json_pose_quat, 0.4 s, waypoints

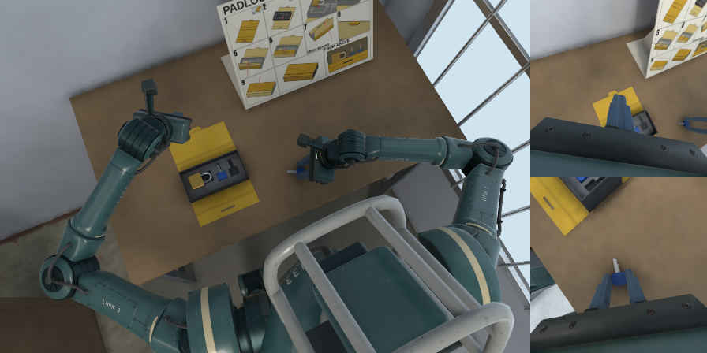R 393 -59 19, 13 44 -89, 95 -32 -2, 25. L 531 219 205, 54 -26 -80, -43 -90 0, 0. Base. Camera 103 127 1030, 28 -8 -96, -24 -97 1
{"right": {"position": [0.393, -0.059, 0.019], "rotation": [0.147, -0.790, -0.565, -0.185], "gripper": 0.025}, "left": {"position": [0.531, 0.219, 0.205], "rotation": [0.071, 0.924, -0.211, 0.311], "gripper": 0.000}, "base": [0.000, 0.000, 0.000]}

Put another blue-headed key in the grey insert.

{"right": {"position": [0.393, -0.059, 0.030], "gripper": 0.021}, "left": {"position": [0.531, 0.219, 0.204], "rotation": [0.070, 0.924, -0.211, 0.311]}}
